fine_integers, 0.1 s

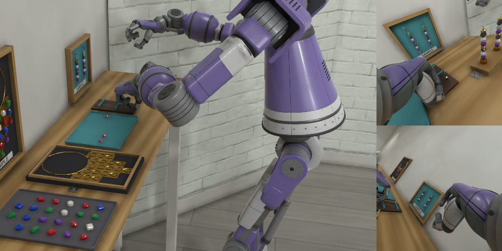R 604 -157 156, 37 58 -72, 40 60 69, 10, tips 17 29 106, 18 65 108, 6 43 74, -10 40 66. L 491 74 12, 14 -25 -96, -98 13 -18, 0, tips 17 -36 107, 19 -54 109, 7 -44 74, -10 -40 66. Base. Camera -265 1495 729, 32 -84 -44, -93 -37 4
60402,-15746,15594,7854,26240,10566,1015,1739,2894,10618,1780,6485,10803,615,4334,7441,-997,4026,6596,49086,7411,1245,19858,-23225,4342,0,1744,-3586,10718,1892,-5365,10878,666,-4354,7428,-978,-4020,6585,0,0,0

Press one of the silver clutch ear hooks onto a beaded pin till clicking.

60410,-15746,15583,7856,26241,10568,1032,1738,2875,10620,1777,6490,10798,613,4335,7452,-995,4006,6656,49064,7407,1168,19857,-23223,4327,45,1795,-3702,10529,1923,-5266,10688,666,-4353,7128,-978,-4020,6335,3,2,0
